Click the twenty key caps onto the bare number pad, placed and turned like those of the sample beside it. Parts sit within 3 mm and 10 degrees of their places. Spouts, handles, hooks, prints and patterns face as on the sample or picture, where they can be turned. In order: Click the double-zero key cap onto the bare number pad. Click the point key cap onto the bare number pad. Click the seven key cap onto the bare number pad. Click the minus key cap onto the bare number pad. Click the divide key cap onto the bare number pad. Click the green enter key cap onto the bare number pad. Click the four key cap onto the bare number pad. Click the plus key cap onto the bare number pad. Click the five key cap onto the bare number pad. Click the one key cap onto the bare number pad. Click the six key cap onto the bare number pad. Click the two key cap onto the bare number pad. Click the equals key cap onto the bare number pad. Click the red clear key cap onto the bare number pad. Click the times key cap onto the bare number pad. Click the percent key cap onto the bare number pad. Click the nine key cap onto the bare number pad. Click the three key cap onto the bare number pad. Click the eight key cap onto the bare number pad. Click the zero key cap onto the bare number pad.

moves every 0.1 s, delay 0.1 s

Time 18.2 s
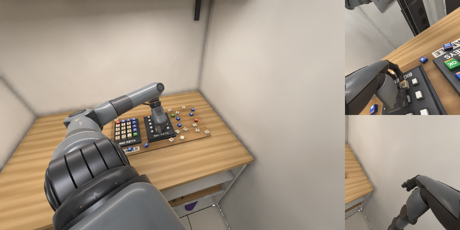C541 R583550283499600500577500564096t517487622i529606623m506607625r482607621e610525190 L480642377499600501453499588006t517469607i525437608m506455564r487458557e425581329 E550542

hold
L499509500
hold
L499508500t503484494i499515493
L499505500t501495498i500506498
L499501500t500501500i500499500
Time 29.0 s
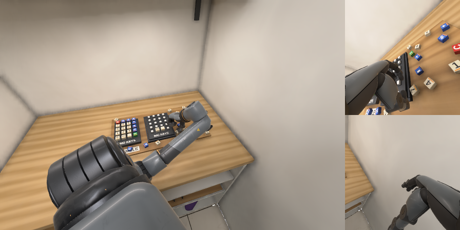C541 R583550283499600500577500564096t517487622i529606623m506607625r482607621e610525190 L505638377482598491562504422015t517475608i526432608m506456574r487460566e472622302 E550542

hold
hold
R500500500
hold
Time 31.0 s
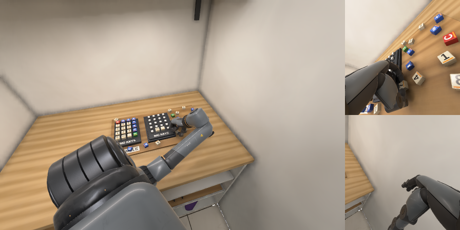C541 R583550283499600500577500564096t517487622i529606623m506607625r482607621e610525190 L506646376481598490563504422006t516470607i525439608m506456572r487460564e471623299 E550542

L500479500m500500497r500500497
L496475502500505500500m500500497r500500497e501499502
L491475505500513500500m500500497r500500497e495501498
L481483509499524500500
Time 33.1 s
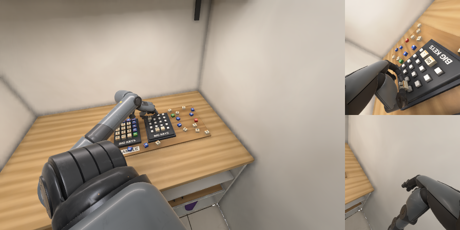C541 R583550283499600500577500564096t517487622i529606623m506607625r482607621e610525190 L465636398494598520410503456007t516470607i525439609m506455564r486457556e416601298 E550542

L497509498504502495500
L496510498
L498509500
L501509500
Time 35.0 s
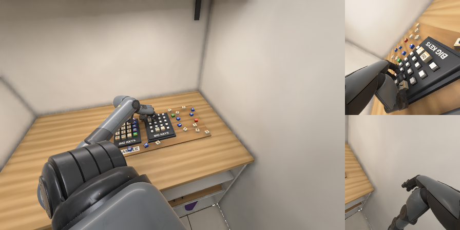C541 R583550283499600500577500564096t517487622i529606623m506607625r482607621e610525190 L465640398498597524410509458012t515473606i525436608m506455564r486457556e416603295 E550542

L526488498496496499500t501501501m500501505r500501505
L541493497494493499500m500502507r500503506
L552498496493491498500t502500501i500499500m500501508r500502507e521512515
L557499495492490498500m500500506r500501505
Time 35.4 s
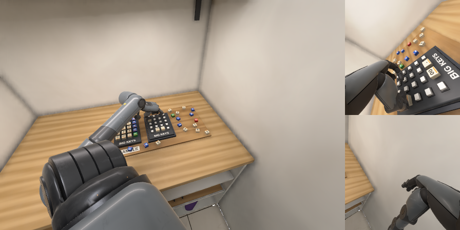C541 R583550283500600500577500564096t517487622i529606623m506607625r482607621e610525190 L478636397498599517414507449014t516475607i526433609m506456569r487459561e422606300 E550542

L557500495492490498500m500500504r500500504
L554503496492491499500r500500503
L550507496493491499500
L536508497495494499500m500500501
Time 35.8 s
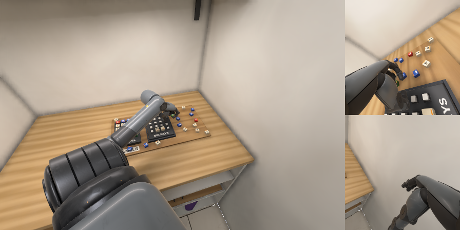C541 R583550283500600500577500564096t517487622i529606623m506607625r482607621e610525190 L502637394499600505422502437015t517475607i526432609m506457574r487460566e434610309 E550542

L521507498497497500500
R499500500 L508504499499498500500
hold
hold
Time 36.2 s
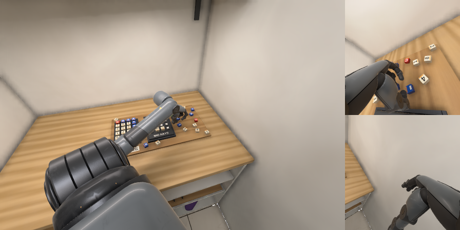C541 R583550283499600500577500564096t517487622i529606623m506607625r482607621e610525190 L510639393499600500426500433015t517475607i526432609m506457575r487460567e438611310 E550542

hold
hold
L500507499
L500515499
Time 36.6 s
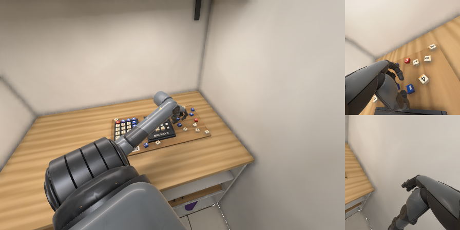C541 R583550283499600500577500564096t517487622i529606623m506607625r482607621e610525190 L510639393499600501426500433015t517475607i526432609m506457575r487460567e438611310 E550542

L500518500
L500516500t500497500i500502500
L500510500t500495500i499508500
L500505500i499507500
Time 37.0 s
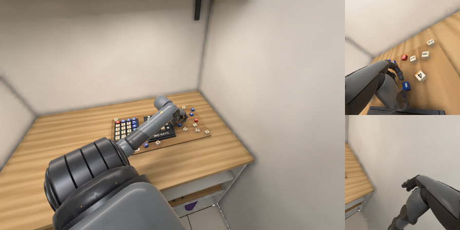C541 R583550283499600500577500564096t517487622i529606623m506607625r482607621e610525190 L510646393499600500426500433013t517474608i526433609m506457575r487460567e438612308 E550542

L500502500
Lt500499499i500502499
Lt501491496i499510495m500500497r500500498
Lt503483492i499517490r500500497
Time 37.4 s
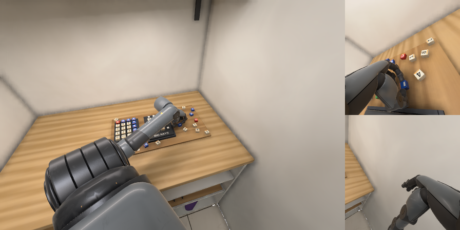C541 R583550283499600500577500564096t517487622i529606623m506607625r482607621e610525190 L510647393500600501426500433008t517471607i525438609m506457575r487460567e438613308 E550542

L499498499t503480491i498519488m500500497
L499494499500499500500t503479490i498520487m500500497r500500497
L499485501500496500500i498521487m500500497r500500497
L498477501500493500500m500500497
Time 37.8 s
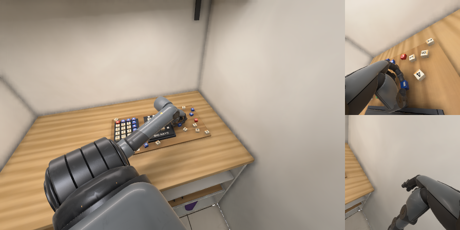C541 R583550283499600500577500564096t517487622i529606623m506607625r482607621e610525190 L510645393499600501427500432006t516470607i525439609m506456571r487460563e438612308 E550542

L496473501500485500500m500500497r500500497
L494475502500476500500
L491485503500466500500t505480490i499519487m500500497r500500497
L489495504500459501500t505481491m500500497
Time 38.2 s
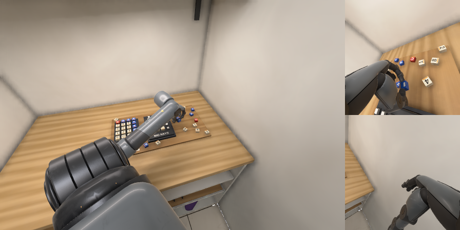C541 R583550283499600500577500564096t517487622i529606623m506607625r482607621e610525190 L508635394500600501448501414006t516470607i525439609m506456567r487460560e441614307 E550542

R501500500 L488500504500455501500t504482491i498518488m500500497r500499498
L487501505501453501500t504483492m500499498
L486501505501452501500i499517489
L487500505500452501500m500499499r500499499
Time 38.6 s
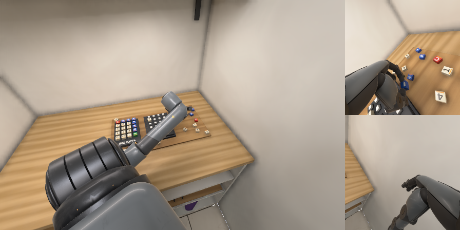C541 R583550283499600500577500564096t517487622i529606623m506607625r482607621e610525190 L502634396500600501513500401006t517470607i525439609m506456564r487459557e454619306 E550542

L487500505500451501500t503483492
L486500505500451501500r500499499
L486500505500451501500
L486500505500452501500
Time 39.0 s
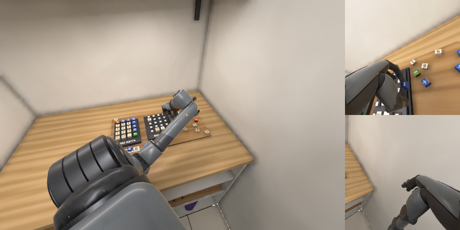C541 R583550283499600500577500564096t517487622i529606623m506607625r482607621e610525190 L496634398501600501576500435007t517470607i525439609m506455563r486458557e471618312 E550542

L486499505500452501500e560483512
L487499505500452500500e574475510
L491502502499457500500e564467513
L492502502499461501500e546462519
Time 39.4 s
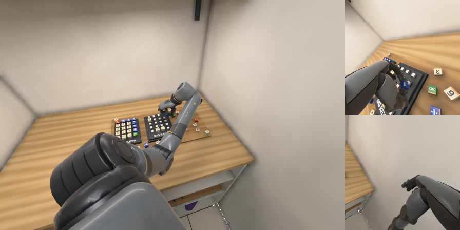C541 R583550283500600500577500564096t517487622i529606623m506607625r482607621e610525190 L490634400501600501600499501007t517470607i525439609m506455563r486458556e497607317 E550542

L493503502499469501500e528467519
L495505502500478501500e514476515
L497505501500487501500e505487509
L499504501500494500500e501494504
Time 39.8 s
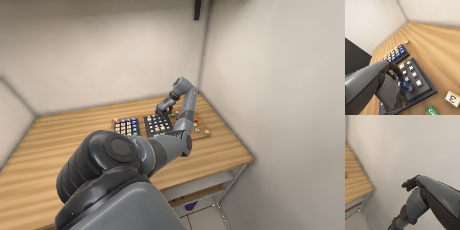C541 R583550283499600500577500564096t517487622i529606623m506607625r482607621e610525190 L487636401500600500591500542007t517470607i525439609m506455563r486458556e505597324 E550542

L499503500
L500501500
hold
hold
hold
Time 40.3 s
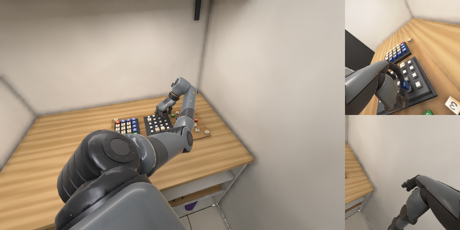C541 R583550283499600500577500564096t517487622i529606623m506607625r482607621e610525190 L486636401500600500590500545007t517470607i525439609m506455563r486458556e505596324 E550542

L501505501500496501500
L502509502499492502500t504484493
L501509502499494501500
L500508501e502495503
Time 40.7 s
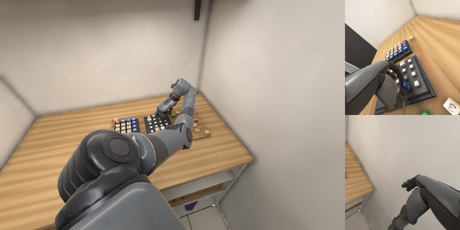C541 R583550283499600500577500564096t517487622i529606623m506607625r482607621e610525190 L487639402498600499586502551007t517470607i525439609m506455563r486458556e504594327 E550542

L500508500e504497500
L501508499e502498500
L500510500500500500500
L500511501
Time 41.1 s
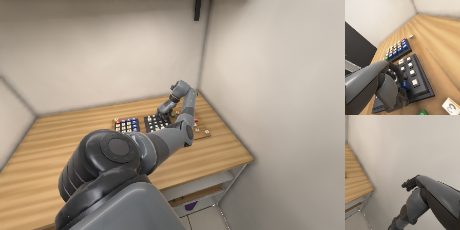C541 R583550283499600500577500564096t517487622i529606623m506607625r482607621e610526190 L487642403498600500586502551007t517470607i525439609m506455563r486458556e505593328 E550542

Lt504482492i499518488
Lt504481492i499519488
Lt504480491i499520487
Lt504479491
L500508501t503484494i499516491
L500505501t501494498i500506497
L500501501t500501500i500499500
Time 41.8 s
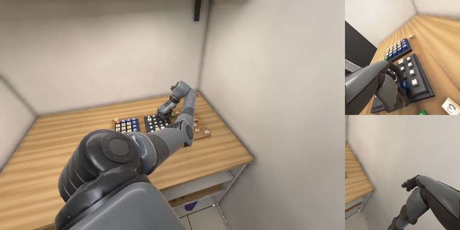C541 R583550283499600500577500564096t517487622i529606623m506607625r482607621e610526191 L487642403498600500586502552007t517471607i525439608m506455563r486458556e505593328 E550542

L500499501t500502500
L500497501t500503500i500498500
L500493500t500503501i500498500
L503489500501499500500t500504500i500496500e507495500
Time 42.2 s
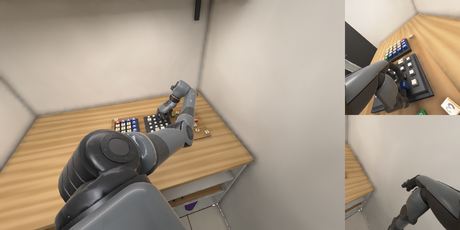C541 R583550283499600500577500564096t517487622i529606623m506607625r482607621e610525190 L487641402498600499586502551011t517473607i525437609m506455563r486458556e505593327 E550542

L517488501504497502500t500502500i500496500m500500501r500500501e514490498
L531490502507495503500i500496500m500501505r500501505e516488497
L540497502510493504500m500500506r500503506
L542504502511492504500m500500506r500502507
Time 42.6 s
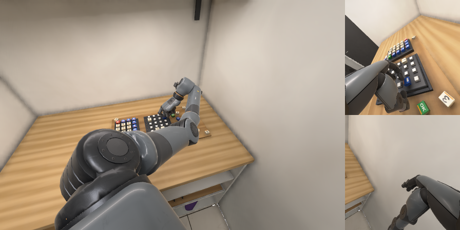C541 R583550283499600500577500564096t517487622i529606623m506607625r482607621e610525190 L496637403495600507583500556015t517476607i526433609m506456566r487458559e511588326 E550542

L535508502509493503500m500500506r500501505
L524507502506495502500m500500505r500500504
L512505501503497501500m500501504
R499500500 Lm500500502
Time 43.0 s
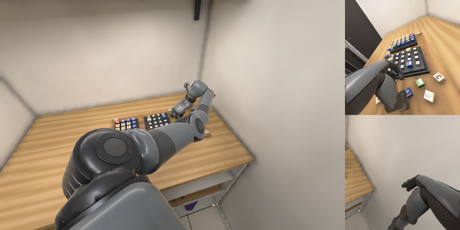C541 R583550283499600500577500564096t517487622i529606623m506607625r482607621e610525190 L509639404489598518577497563015t517476607i526432609m506456573r487460566e513584327 E550542

hold
hold
hold
L500508500
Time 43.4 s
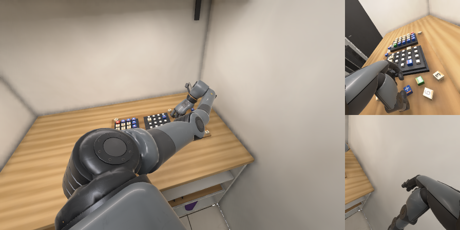C541 R583550283499600500577500564096t517487622i529606623m506607625r482607621e610525190 L509640404489598518577497564015t517476607i526432609m506456575r487460566e513584327 E550542

L500515500
L499517500
L499516501t501498500i500503500
L500511500t500492500i499508500
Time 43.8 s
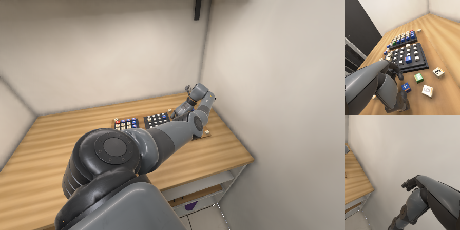C541 R583550283499600500577500564096t517487622i529606623m506607625r482607621e610525190 L509646404489598518577497564015t517476607i526432609m506456575r487460566e511584329 E550542

L500505500t501498500i500502500
L500501500t501491497i499507496m500500498r500499499
Lt501499499i500504498m500501500r500499500
Lt501491497i499512495m500500498r500500498
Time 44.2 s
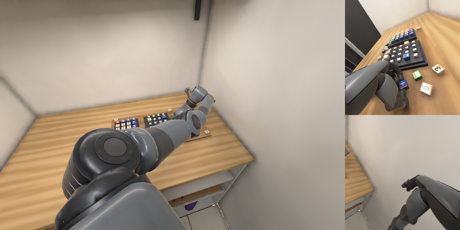C541 R583550283499600500577500564096t517487622i529606623m506607625r482607621e610525190 L509648404489598518577497564007t517470606i525437608m506456574r487460566e510583330 E550542

Lt502484493i498518491m500500497r500500497
L500497500t503481491i499518489m500500497
L499494500500501500500t504479490i498520488m500500497r500500497
L495485501501507500500m500500497r500500497
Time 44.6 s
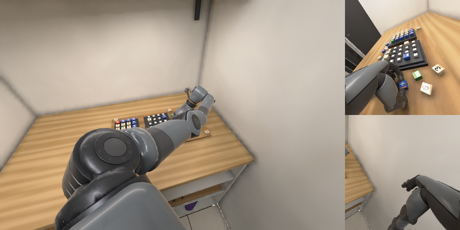C541 R583550283499600500577500564096t517487622i529606623m506607625r482607621e610525190 L509647404489598518577497563006t516470607i525439608m506456571r487459563e511584329 E550542

L490478501501515500500i498521487m500500497
L483475502500526500500m500500497r500500497
L476476502500535500500t504481490i498520487m500500497
L471484503500541501500t504482491i498519488m500500497r500499497e497536462
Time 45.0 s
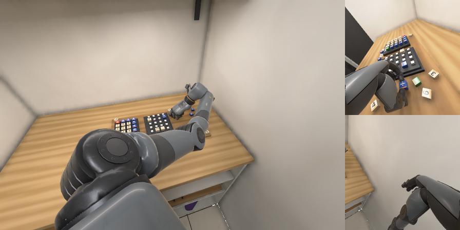C541 R583550283499600500577501564096t517487622i529606623m506607625r482607621e610525190 L503638405496598521592496539006t516470607i525439609m506456567r487459559e514596316 E550542

L468493503500545501500m500500497e483539465
L467499504500547501500i498518488m500499498e465543471
L467500505500547500500t504483492m500499498r500499499e453541478
L468500505500547500500e455532483
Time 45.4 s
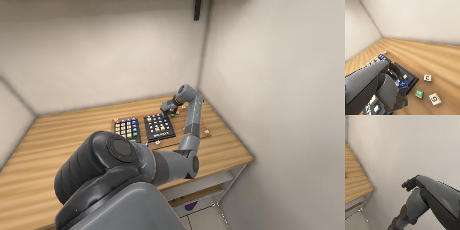C541 R583550283499600500577501564096t517487622i529606623m506607625r482607621e610525190 L491635407509598519596497474006t516470607i525439609m506456564r487458557e501613304 E550542

L468499505501547500500e461522487
L471500504501542500500e466515493
L475502504500536500500t504484492i498517489r500499500
L482504503500525500500
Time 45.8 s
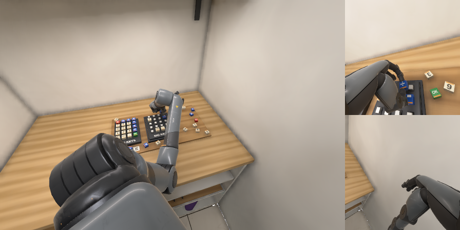C541 R583550283499600500577500564096t517487622i529606623m506607625r482607621e610525190 L479635408518598510561497421006t516470607i525439609m506455563r486458557e486620301 E550542

L490504502500513499500
L496503501500505499500
L499500500
hold
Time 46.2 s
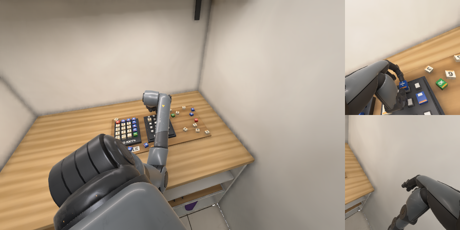C541 R583550283499600500577500564096t517487622i529606623m506607625r482607621e610525190 L475637409520598506545497411006t516470607i525439609m506455563r486457557e482621301 E550542

hold
hold
L502505499502498501500
L503508498504497501500
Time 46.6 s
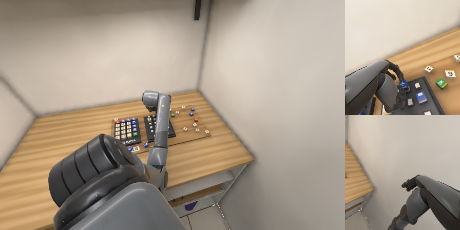C541 R583550283499600500577500564096t517487622i529606623m506607625r482607621e610525190 L475637409519598508546498411006t516470607i525439609m506455563r486457557e483621300 E550542

L503509498
L501507499
L500508500
L499509500
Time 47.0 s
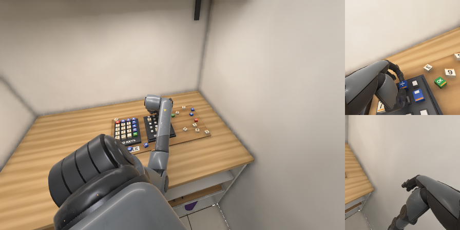C541 R583550283499600500577500564096t517487622i529606623m506607625r482607621e610525190 L476640408519598511547501412007t516470607i525439609m506455563r486457557e483622297 E550542

L500510499500500500500
L500510500t505483492i499518488
hold
hold
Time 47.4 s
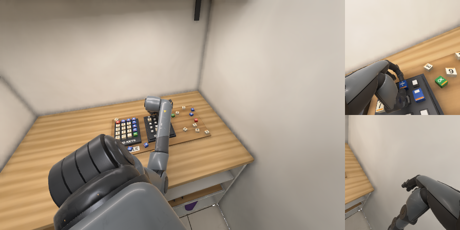C541 R583550283499600500577500564096t517487622i529606623m506607625r482607621e610525191 L475642409519598511547501412007t516470607i525439609m506455563r486457557e483622298 E550542

hold
L501512500
L501514500
L501515500t503482492
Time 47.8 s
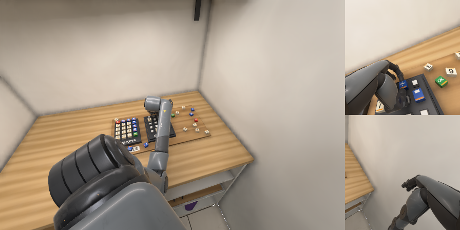C541 R583550283499600500577500564096t517487622i529606623m506607625r482607621e610525191 L476642409519598511547501412007t516470606i525439609m506455563r486457557e483622298 E550542

Li498519488
hold
L500515500
hold
L500517500
L500520500
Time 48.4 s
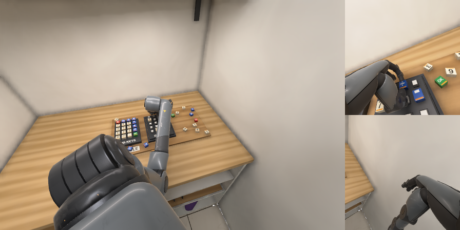C541 R583550283499600500577500564096t517487622i529606623m506607625r482607621e610525191 L476642410519598511547501412007t516470606i525439609m506455563r486457557e483622298 E550542

hold
hold
Lt504481492
hold
hold
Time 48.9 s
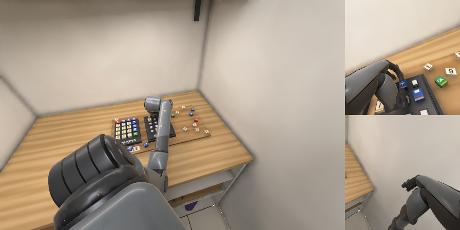C541 R583550283499600500577500564096t517487622i529606623m506607625r482607621e610526191 L475642410519598511547501412007t516470606i525439609m506455563r486457557e483622299 E550542

L500523500
L500525500
hold
Li499521487
Lt504480491
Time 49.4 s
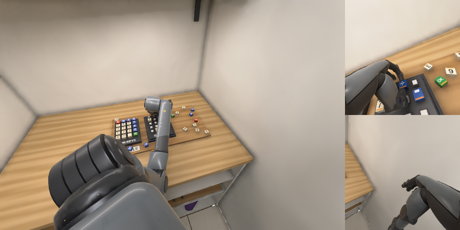C541 R583550283499600501577500564096t517487622i529606623m506607625r482607621e610526192 L475642410519597511547501412007t517470606i525438609m506455563r486457557e482622299 E550542

hold
hold
L500526500
L500527500
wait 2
L500516500t503485494i499517490
L500507500t501495498i500506497
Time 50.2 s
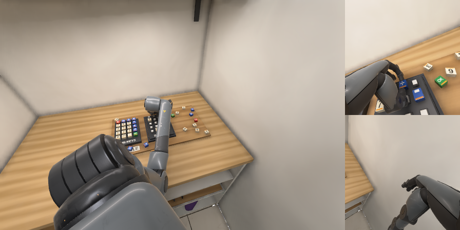C541 R583550283499600501577500564096t517487622i529606623m506607625r482607621e610525192 L475642410519598511547500412006t517469606i525438609m506455563r486457557e483622299 E550542

L500502500t500501500i500500501
L501500500t500502499i500499500
L501499499t500503500i500498500
L501498498t501500500i500500499
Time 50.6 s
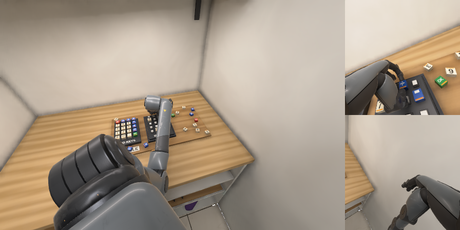C541 R583549283499600500577500564096t517487622i529606623m506607625r482607621e610525190 L476641408519598510547500412009t516472605i525437609m506455563r486457557e483622297 E550542

L499494500499501500500t500502500i500498500
L498490502496503499500t501499502i500501500m500501512r500503510
L498491502t501497502
Lt501493502i500501500
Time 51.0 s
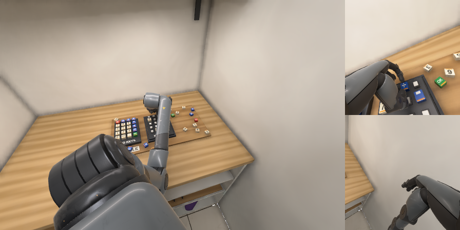C541 R583550283499600500577500564096t517487622i529606623m506607625r482607621e610525190 L475638408520598507545497411008t517471607i525437609m506457572r487460564e483621300 E550542

Lt500497501
L500501499t500498500
L500503500t500499500
R500500500 L500504500t500498500
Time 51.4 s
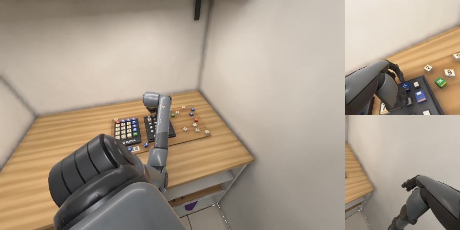C541 R583550283499600500577500564096t517487622i529606623m506607625r482607621e610525190 L475638408520598507545497411004t517467608i525437609m506456575r487460566e483621300 E550542

L500506500t500497500
L500507500t501498498i500504498m500500499
L500509500t501490495i499512494m500500497r500500498
L500511500t503483491i499519489r500500497
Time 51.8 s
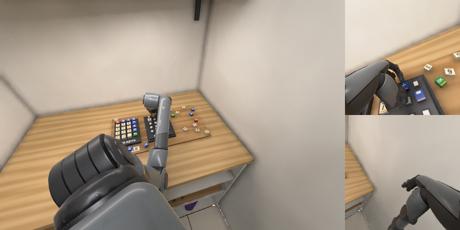C541 R583550283499600500577500564096t517487622i529606623m506607625r482607621e610525191 L475640409520598507545498411000t518464605i525440608m506456574r487460566e482622300 E550542

L500510500t503483491i499518488m500500497
Lt502488495i499517490m500500497r500500497
Lt501493498i499515492m500500497r500500497
Lt501494499i499514493m500500497
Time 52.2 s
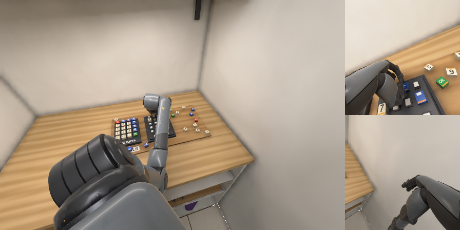C541 R583550283499600500577500564096t517487622i529606623m506607625r482607621e610525190 L475640409520598508545498411000t519454601i525443607m506456570r487460562e482622299 E550542

L502507497t500496500i499512495m500500497r500500497
L502509497t500498501i499510496m500500497
L502512497t499500502i499508497m500500497r500499497
Lt499502503i499506498m500500497
